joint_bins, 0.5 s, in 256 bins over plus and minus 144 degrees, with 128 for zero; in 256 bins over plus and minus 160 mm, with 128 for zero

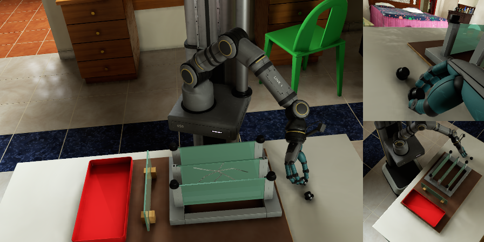R joints -64 39 0 89 -73 46 159, 418 460 22, 35 49 -80, 86 -51 6, 22, tips 13 22 105, 20 56 105, 5 58 106. Torso joints 402. Base. Camera 1309 467 937, -72 -32 -61, -34 94 -9

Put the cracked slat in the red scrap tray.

128 123 128 132 129 128 126 91 128 126 128 128 132 128 128 130 128 128 128 128 128
